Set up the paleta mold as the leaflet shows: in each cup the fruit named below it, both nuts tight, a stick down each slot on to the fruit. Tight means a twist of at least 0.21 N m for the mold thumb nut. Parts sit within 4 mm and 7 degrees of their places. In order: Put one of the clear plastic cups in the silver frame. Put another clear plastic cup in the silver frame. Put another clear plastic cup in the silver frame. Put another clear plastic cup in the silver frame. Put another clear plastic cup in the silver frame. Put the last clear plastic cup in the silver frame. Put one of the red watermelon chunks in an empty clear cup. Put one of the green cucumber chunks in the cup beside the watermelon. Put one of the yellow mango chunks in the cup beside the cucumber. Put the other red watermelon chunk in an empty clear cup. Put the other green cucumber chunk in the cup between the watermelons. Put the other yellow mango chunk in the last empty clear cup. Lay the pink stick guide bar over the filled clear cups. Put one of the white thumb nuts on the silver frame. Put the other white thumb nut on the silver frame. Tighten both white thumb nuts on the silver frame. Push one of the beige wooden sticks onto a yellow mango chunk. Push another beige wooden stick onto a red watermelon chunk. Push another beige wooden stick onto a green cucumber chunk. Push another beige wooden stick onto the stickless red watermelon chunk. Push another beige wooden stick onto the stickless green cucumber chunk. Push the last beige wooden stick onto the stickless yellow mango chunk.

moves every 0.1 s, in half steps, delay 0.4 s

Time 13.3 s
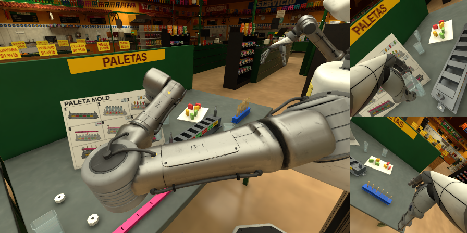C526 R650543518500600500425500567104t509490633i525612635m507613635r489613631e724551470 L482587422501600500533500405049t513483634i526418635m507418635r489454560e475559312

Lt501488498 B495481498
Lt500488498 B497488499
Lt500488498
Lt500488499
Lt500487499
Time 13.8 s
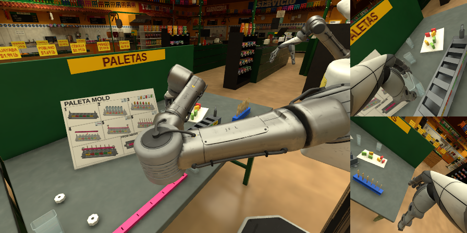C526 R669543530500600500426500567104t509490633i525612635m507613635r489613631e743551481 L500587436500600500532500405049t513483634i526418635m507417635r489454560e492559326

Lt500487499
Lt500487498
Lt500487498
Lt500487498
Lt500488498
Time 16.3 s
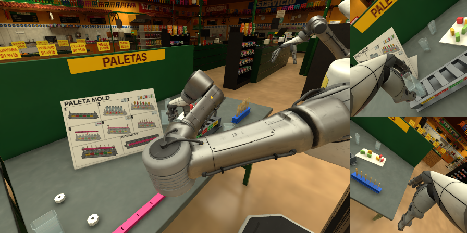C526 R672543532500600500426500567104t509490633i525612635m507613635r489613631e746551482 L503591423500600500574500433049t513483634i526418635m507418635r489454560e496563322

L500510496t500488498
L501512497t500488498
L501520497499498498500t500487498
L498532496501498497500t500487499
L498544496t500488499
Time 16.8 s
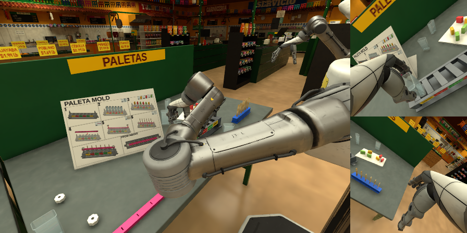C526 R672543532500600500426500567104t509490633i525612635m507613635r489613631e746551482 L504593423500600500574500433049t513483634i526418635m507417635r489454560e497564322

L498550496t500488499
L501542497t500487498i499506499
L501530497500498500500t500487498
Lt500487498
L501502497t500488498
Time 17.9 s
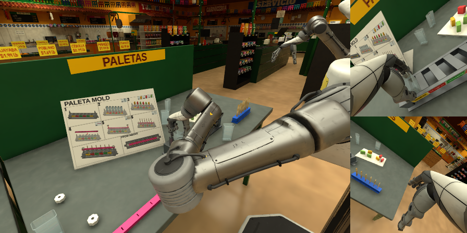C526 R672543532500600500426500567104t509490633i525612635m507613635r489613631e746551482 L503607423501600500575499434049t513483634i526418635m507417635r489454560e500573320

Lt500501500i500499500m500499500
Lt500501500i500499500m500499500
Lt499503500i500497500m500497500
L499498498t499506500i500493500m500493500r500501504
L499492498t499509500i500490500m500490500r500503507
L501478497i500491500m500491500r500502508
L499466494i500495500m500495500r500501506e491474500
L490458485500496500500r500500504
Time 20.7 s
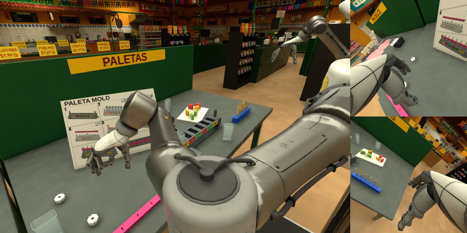C526 R672543532500600500426500567104t509490633i525612635m507613635r489613631e746552482 L445598357501600501596499528073t511494634i526404635m507404635r489456571e509546283

L431502421499466503500
L440504430498470501500
L454512445496474502500
L469516464497482504500
L484516481499492503500
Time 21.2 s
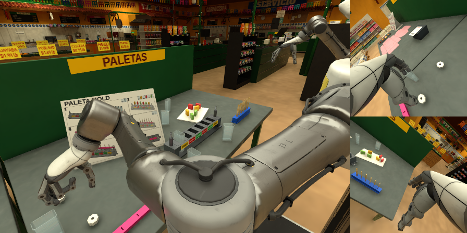C526 R671543532500600500426500567104t509490633i525612635m507613635r489613631e746552482 L425598334501600501581498559073t511494634i526404635m507404635r489456571e508547284

L495508494
hold
hold
hold
hold
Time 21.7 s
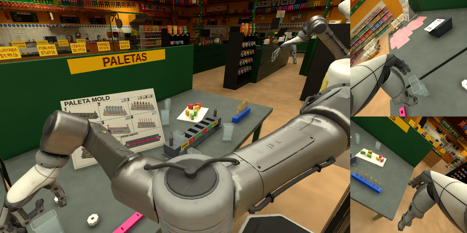C526 R671543532500600500426500567104t509490633i525612635m507613635r489613631e746552482 L413601321501600501567499574073t511494634i526404635m507404635r489456571e506551289

hold
L503500501
hold
L503498501
hold
hold
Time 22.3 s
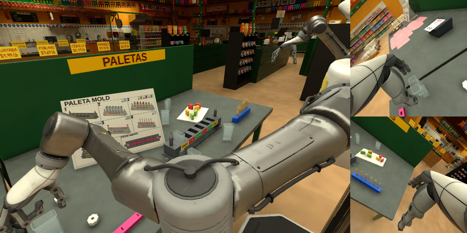C526 R671543532500600500426500567104t509490633i525612635m507613635r489613631e746552482 L413602321500600500567500574073t511494634i526404635m507404635r489456571e505551290

L502500499
L497508499t501496500i500504500m500504500
L496518500t501495500i500505500m500505500
L497524499i500505500m500505500
L499526498498498501500t501496500i500505500m500505500
L502524499t501496500i500505500m500505500
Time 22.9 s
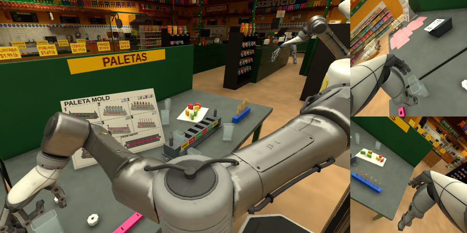C526 R672543532500600500426500567104t509490633i525612635m507613635r489613631e746552482 L413602322500600500567500574073t511494634i526404635m507404635r489456571e505551290

L502516499t501496500i500505500m500505500
L502508499t501496500i500505500m500505500
Lt501496500i500505500m500505500
Lt501496500i500505500m500505500
Lt500501500i500505500m500506500
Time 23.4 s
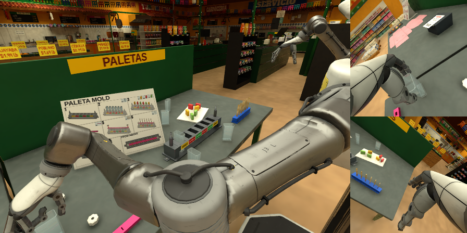C526 R671543532500600500426500567104t509490633i525612635m507613635r489613631e746552482 L412609322500600500566500575058t512487634i526413635m507412636r489456571e505555291

Lt500497500i500501500m500501499
Lt501492500i500502500m500502499r500500498
Lt501485498i500503499m500503498r500500497
L502494499t501487499i499504499
L505484502500502500500t501487499i499507499m499507499r500500497
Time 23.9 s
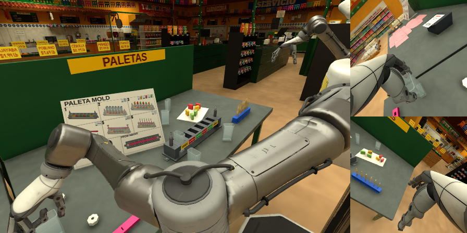C526 R671543532500600500426500567104t509490633i525612635m507613635r489613631e746552482 L412610322500600500566500575051t513486634i526419636m507419636r489456571e505556292

L511470508500504500500t501489499r500500497
L526464525500512500500t501488498r500500497
L543462545500520500500t501488498r500499497e506472481
L558464561500524500500t501487498r500499497e508470480
L566466572502528499500t501487498r500499497
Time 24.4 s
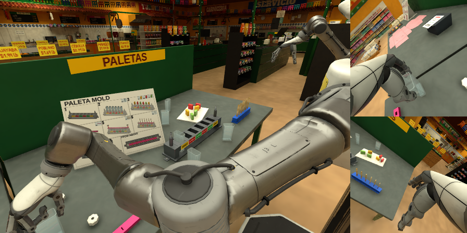C526 R671543532500600500426500567104t509490633i525612635m507613635r489613631e746552482 L413607322500600499567500574049t513483634i525418635m507418635r489456567e505555291

L568468577502532499500t501487498r500499497
L570470577501532497500t500488498
L571468578501532497500t500488498m500506498r500499498
L571468578501532497500t500488498r500499499
L571468578501532497500t500487498e496492506
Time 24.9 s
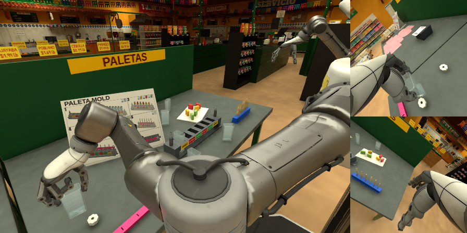C526 R672543532500600500426500567104t509490633i525612635m507613635r489613631e746551482 L427598338499600499581501558049t513483634i525418635m506418636r489455563e508548286

L570468577501532497500t500487499m500506499e491494513
L570468577502530499500t500487499e488500520
L571470578502532499500t500487499e487506522
L571468578501532497500t500487498e482506531
L571470578501532497500t500487498
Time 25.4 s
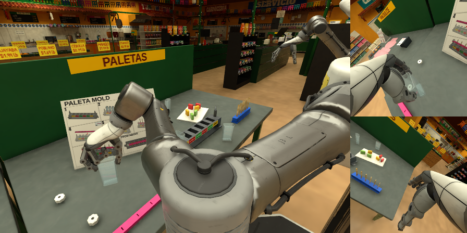C526 R672542532500600500426500567104t509490633i525612635m507613635r489613631e746551482 L446590359499600499595501531049t513483634i525418635m507418635r489453560e508545285

L568468577501532497500t500487498
L568468577501532497500t500487498
L571468578502532499500t500487498
L571468578502532499500t500487498
L570468577501532497500t500488498
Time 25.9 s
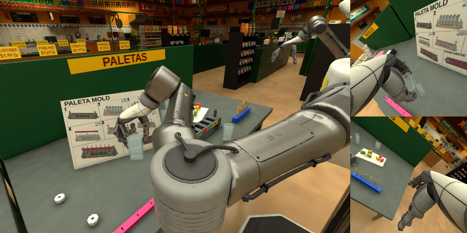C526 R672543532500600500426500567104t509490633i525612635m507613635r489613631e746551482 L465582380499600499600501502049t513483634i525418635m507418636r489453560e504546292

L570470577501532497500t500488498e478486567
L570470577502532499500t500487498e481470564
L569470575502532499500t500487498e483480572
L570478577502532499500t500487499
L570490577501532497500t499487499
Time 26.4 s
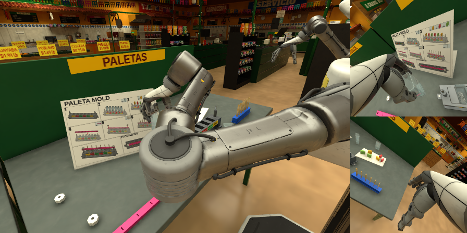C526 R672543532500600500426500567104t509490633i525612635m507613635r489613631e746551482 L484574402500600500596500472049t513483634i525418635m507418636r489453560e498549308

L564508569501530497500t499487499
L557532559502526499500t499487498
L542552544502518499500t499487498
L528564528502512499500t499487498
L516568514502508499500t499487498
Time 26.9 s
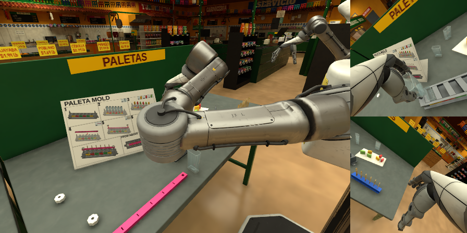C526 R672543532500600500426500567104t509490633i525612635m507613635r489613631e746552483 L503569424500600499583500445049t513483634i525418635m507418636r489453560e493546328

L510566506t499487498
L505554502502502499500t499487498
L502536499t499487498
L501516497t499487498
Lt499487498
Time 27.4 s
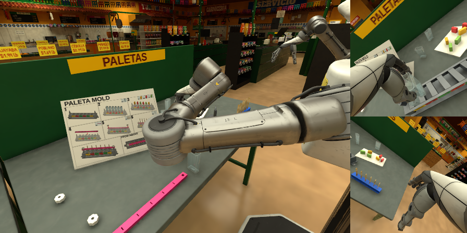C526 R672543532500600500426500567104t509490633i525612635m507613635r489613631e746552483 L512585433500600499575499434049t513483634i525418635m507418636r489453560e494557338

Lt499487498
Lt499487498
Lt499488498
Lt499488498
L498498496t499487498
L497498495t499487498
Lt499487498
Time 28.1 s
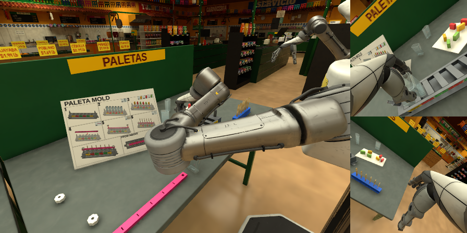C526 R672543532500600500426500567104t509490633i525612635m507613635r489613631e746552483 L513591434500600500575500433049t513483634i525418635m507418636r489453560e495563337

Lt499487498
Lt499487498
Lt499488498
L501500497t499488498
L501502497t499487498
L501506497t499487499
L501508497t498487499
L501508497t498487498
L501508497t498487498
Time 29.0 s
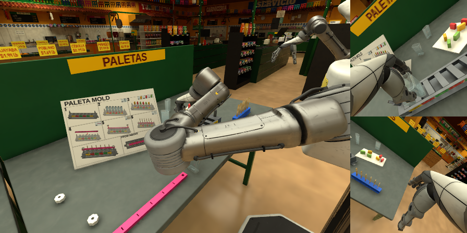C526 R672543532500600500426500567104t509490633i525612635m507613635r489613631e746552483 L512591433500600500575500433049t513483634i525418635m507418636r489453560e495563337

L501514497501500502500t498487498e503500501
L503524496500500504500t498487498e504508498
L503536496t498487498
L503550496t498487498
L501550497501500502500t498487498
